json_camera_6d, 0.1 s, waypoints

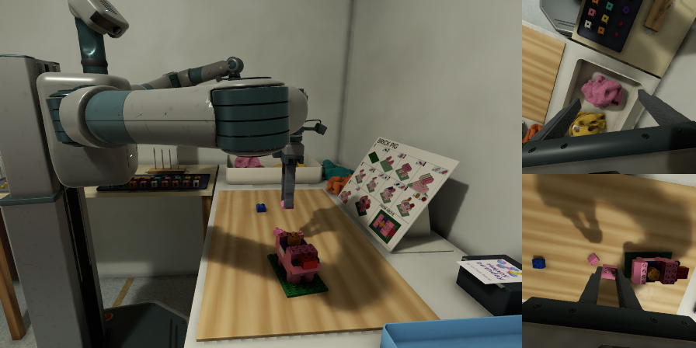R 72 71 775, -2 96 29, 9 29 -95, 30. L -128 -270 1410, -1 96 27, -59 -23 77, 128. Base. Camera 429, 2 -96 -28
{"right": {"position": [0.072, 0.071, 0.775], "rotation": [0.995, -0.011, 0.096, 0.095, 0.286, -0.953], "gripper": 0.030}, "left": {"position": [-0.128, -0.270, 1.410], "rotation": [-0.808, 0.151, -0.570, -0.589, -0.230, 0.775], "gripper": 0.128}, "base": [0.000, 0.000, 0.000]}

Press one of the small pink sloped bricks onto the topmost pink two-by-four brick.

{"right": {"position": [0.075, 0.099, 0.680], "rotation": [0.982, -0.033, 0.185, 0.187, 0.274, -0.943], "gripper": 0.018}, "left": {"position": [-0.129, -0.270, 1.410], "rotation": [-0.815, 0.150, -0.559, -0.579, -0.234, 0.781], "gripper": 0.128}, "base": [0.000, -0.001, 0.000]}
